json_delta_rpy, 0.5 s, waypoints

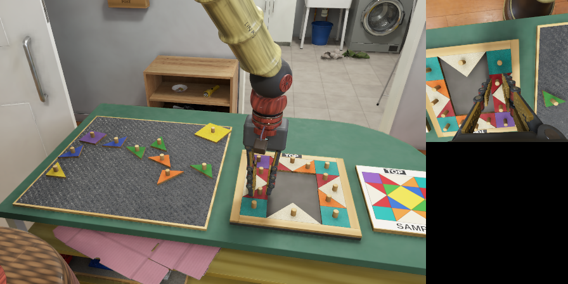R 521 -376 894, 0 0 -100, 1 100 0, 26. Camera -114 -405 1430, 82 19 -55, 22 -98 -1

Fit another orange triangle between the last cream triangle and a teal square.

{"arm": {"position": {"x": 5.3, "y": 50.8, "z": 35.3}, "rotation": {"roll": 0.0, "pitch": -0.1, "yaw": -0.8}}}
